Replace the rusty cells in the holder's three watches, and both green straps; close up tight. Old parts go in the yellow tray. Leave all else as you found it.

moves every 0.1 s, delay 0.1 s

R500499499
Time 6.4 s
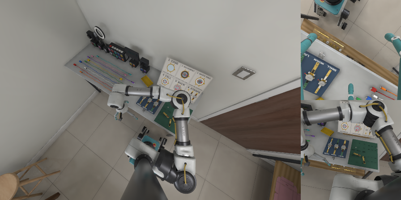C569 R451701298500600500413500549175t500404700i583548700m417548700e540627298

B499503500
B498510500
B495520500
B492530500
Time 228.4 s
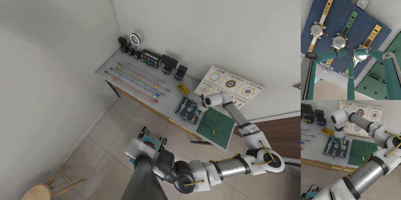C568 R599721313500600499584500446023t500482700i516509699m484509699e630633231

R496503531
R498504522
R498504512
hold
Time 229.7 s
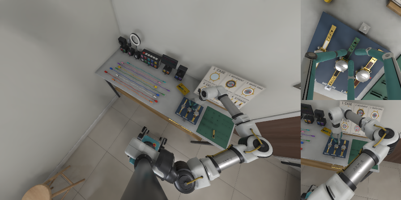C568 R599726322500600500584500446023t500482700i516509699m484509699e627636240

R499506500
hold
hold
Rt500505500i496498500m503497501
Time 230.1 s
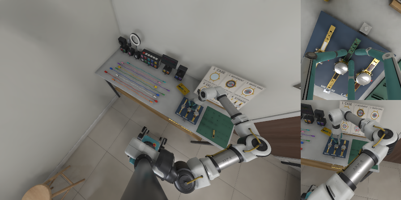C568 R599728323500600500584500446023t500482699i516509699m485510699e628637240

Rm507495501
Rt500505500i496498500m503497500
R499502499t500500499i496498500m504496500
Ri496497500m503497500
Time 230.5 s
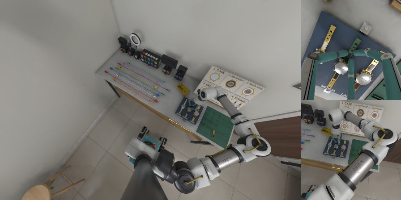C568 R599728323500600500584500446014t500485699i511507700m489507700e628637240

Rt500505498i496497498m504496498
Rt500509498i492495496m509494496
Ri493496497
R499500500
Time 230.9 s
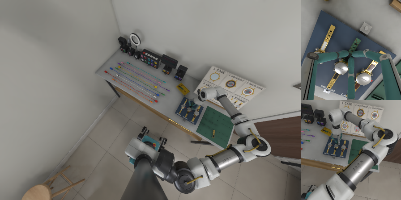C568 R599728322500600500584500446008t500488698i507506698m494506698e628637240

R499499500t500508498i494495497m507494497
R499497500t500509498i493494497m508493497
R499494500i492493496m509492496
R499491500t500509497i491492496m509492495
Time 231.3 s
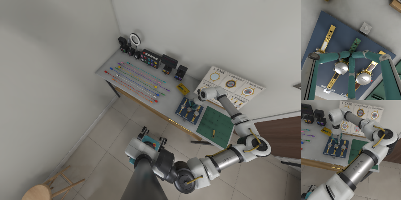C568 R599728322500600500584500446004t500490699i505506697m495506698e627637240

R499487500t500510496i490492495m510491495e500494498
R498486499t500511495i489491495m511491494e500494498
R498486499t500513495i488491494m513490494e500495498
R498488499t500514495i487490494m514489493e500496498
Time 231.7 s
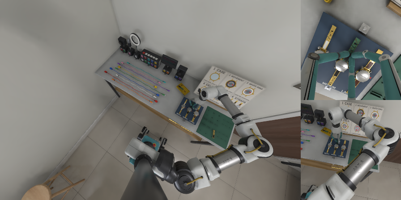C568 R598723322500600500584500446003t500489698i505505697m496505697e627634239

Rt500515495i485489493m515489493
Rt500516494i484488492m516488492
Rt500517493i483488491m517487490
R499499500t500518493i482487491m519486490
Rt500519492i481486489m520486489
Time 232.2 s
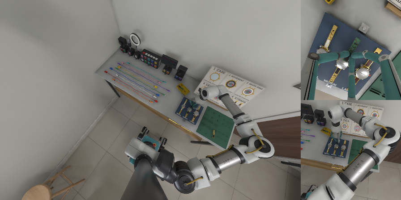C568 R598722322500600500584500446003t500489698i504505697m496505697e627633239

R498498501500502500500t500518493i482487491m518487490
R497499506500513500500t500515495i486489493m515489493
R494499512500526500500t500513496i488491495m512490494
R491499522500536500500t500511496i490492495m510491495
R488499530500540500500i492493496m509492496
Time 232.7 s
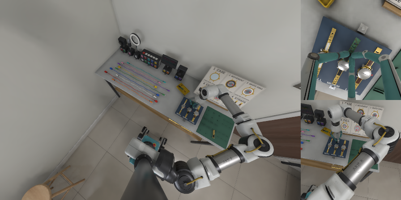C568 R597722326500600500570500428003t500489698i505505697m496505697e626633243

R485498539500541500500t500510497m508493496e481498537
R483498547501541500500t500509497i493494497m507493496
R480498555501541499500i494494497
R478499561501541499500t500508497
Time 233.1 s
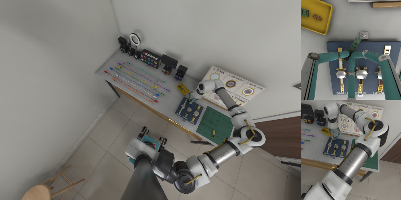C568 R593722338500600500535500406003t500489698i505505697m496505697e618633257

R476499565500541500500m506494497
R476499565501541500500
R478499561501542500500i495495497
R480499555501542499500
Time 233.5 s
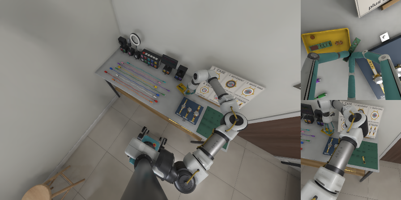C569 R585722362499600499482499402003t500489698i505505697m496505697e603636275

R483501546501541499500
R486503538501541499500t500508498
R489507527501541499500
R493508518501539499500
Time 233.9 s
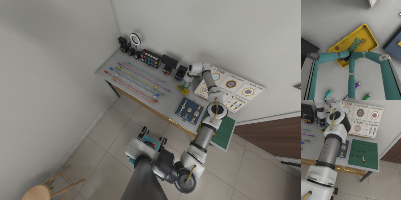C569 R581723376500600499438499421003t500489699i505505697m496505697e588641287

R496507509501528500500
R498503503501515500500
hold
R498499499
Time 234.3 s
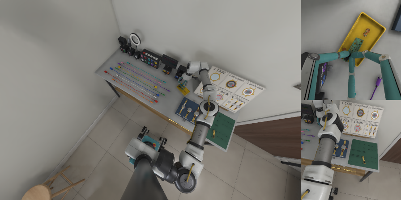C569 R580725378500600500421500439003t500489699i505505697m496505697e585643288

hold
hold
R499504499
R499508498
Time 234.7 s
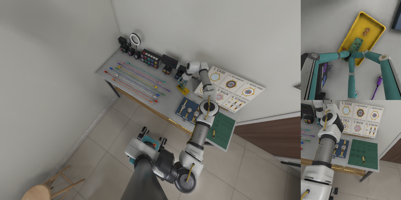C569 R580726378500600500421500439003t500489699i505505697m496505697e585643289

R499511498
R499509499
R499505499
R499503499t500507497i495495498m505494497
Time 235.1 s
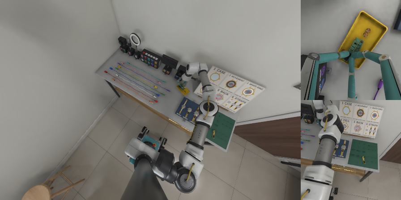C569 R580729378500600500421500439003t500489699i505505697m496505697e585645289

Rt500504498i498497499m501497499
Rt500498500i505501501m494501501
Rt500494501i509504502m490504502
Rt500494501i510504502m490504502
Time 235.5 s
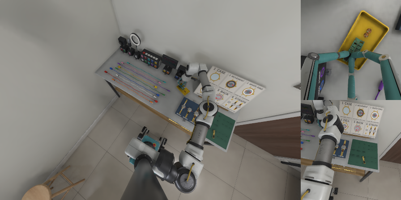C569 R580730378500600500421500439007t500488698i507505698m493505698e585645289

Ri506503502m494503501
hold
hold
R499492498500493500500
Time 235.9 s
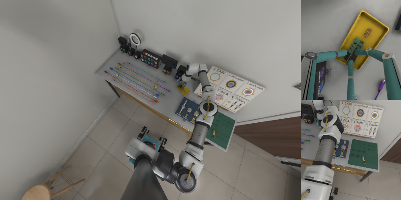C569 R580730378500600500421500439022t500483699i515509700m485509699e586645289

R501486495500486500500
R505481486500479500500
R511482476500475500500
R517486464500473500500e540480470
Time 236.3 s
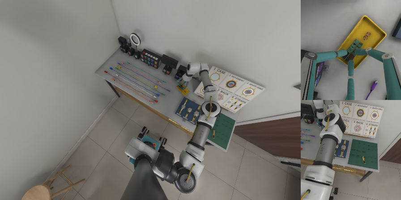C569 R583725373500600500438500422022t500483699i515509700m485509699e591641285

R522490454500473500500
R526494444500473500500
R529496438500473500500
R532498434499473500500
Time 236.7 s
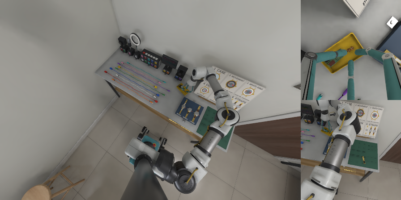C569 R592723355500600501465501406022t500483699i515509700m485509699e608634270

R533498432499473500500
R533498432499473500500
R532499431499472500500
R533499432499472500500
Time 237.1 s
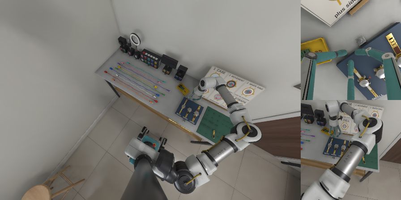C568 R602723335500600501492501400022t500483699i515509700m485509699e622633249

R533499432499473500500e528500433
R533499432499473500500
R532498432499473500500
R532499431499473500500
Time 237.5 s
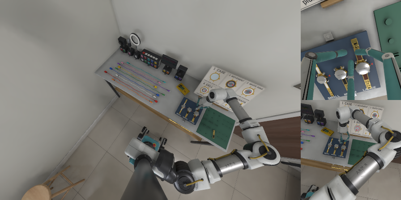C568 R613723313500600501524501403022t500483699i515509700m485509699e631633226

R533499432499473500500
R533499431499472500500
R533498432499472500500
R532498433499472500500
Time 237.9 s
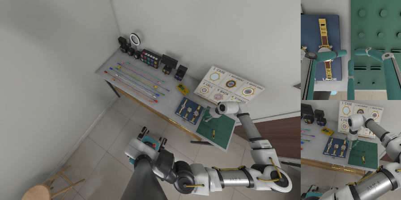C568 R626723287500600501557501418022t500483699i515509700m485509699e634637202

R531499434499473499500e494516434
R529499439499473499500
R526499445499473500500
R522500453499472500500
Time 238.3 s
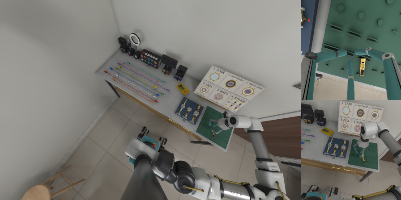C568 R635723270500600500577500436022t500483699i515509700m485509699e631643181

R519501461499472500500
R513503471500472500500
R509504480500474500500
R504504488500481499500
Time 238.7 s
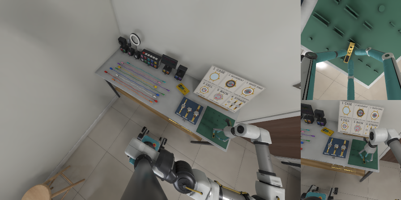C568 R640724259499600500594501467022t500483699i515509700m485509699e628648170

hold
hold
hold
hold
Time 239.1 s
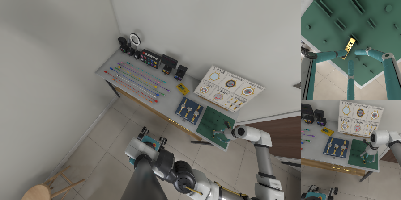C568 R641725258500600500596500472022t500483699i515509700m485509699e627648169

R494500497506498499500
R490502495511497497500
R490505494511497497500
R493508496
R497509499
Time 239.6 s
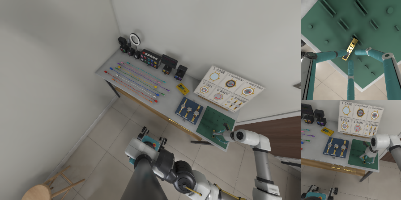C568 R639726257503599510597500475022t500483699i515509700m485509699e624652161

R499509501
R499505500
R498503500
hold
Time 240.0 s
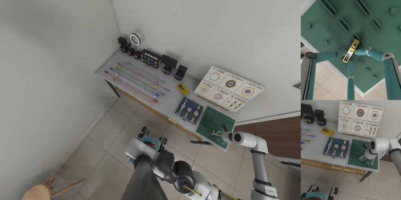C568 R639729257503599511597500475022t500483699i515509700m485509699e623652161

hold
hold
Rt500504500i495497499m504498500
hold
Rt500504500i495497500m504498500
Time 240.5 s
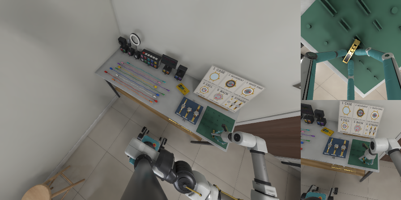C568 R638730257503599511597500475016t500485699i512507699m487508699e623652161

Rt500499500i496498500m504497500
Rt500501500i500499500m500499500
Rt500505499i495497498m505497498
Rt500508497i492495496m508495496
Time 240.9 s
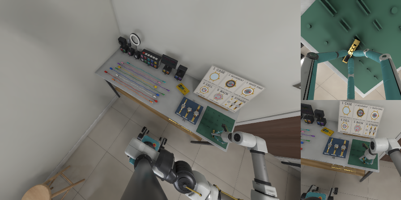C568 R639729257503599511597500475014t500485700i510506700m489506700e623652161

hold
R499498499t500506498i493495497m506495497
R499495499t500507498i494495498m506495498
R499492499t500508498i493494497m507494497
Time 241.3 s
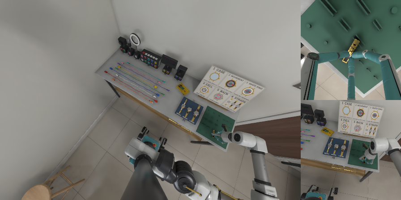C568 R639729257503599511597500475004t500489698i505505697m494505697e623652161

R499488500
R499485501497500501500
R499482502491500502500
R499484503488500503500
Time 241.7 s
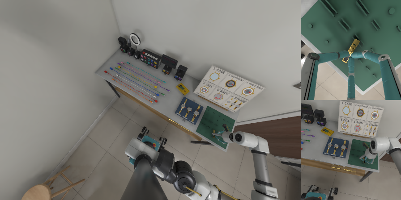C568 R639725257502600508597500475004t500489699i505505698m495505697e625651163

R499489503
hold
hold
hold
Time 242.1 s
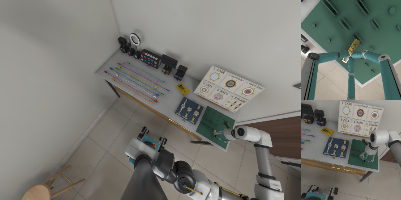C568 R639723257500600500597500475004t500489699i505505698m495505697e627649169

hold
R496494503500501499500
R493490509500503498500
R487489519499504498500
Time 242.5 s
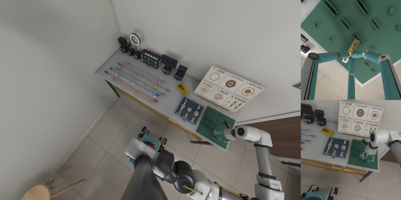C568 R638721259501600500596499473004t500489699i505505698m495505697e627648170

R481491528499505498500
R474494539499505498500e512482538
R469496547500505498500
R464497556500505498500e512476559
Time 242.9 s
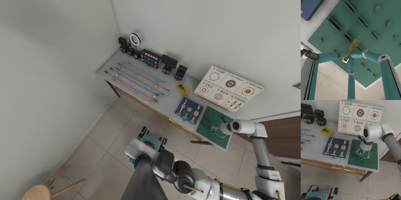C568 R631720270503600499595497469004t500489699i505505698m495505697e631644182

R461499562500505498500e509477568
R459499566500505498500e505477574
R458499567501505497500
R457499566501505497500
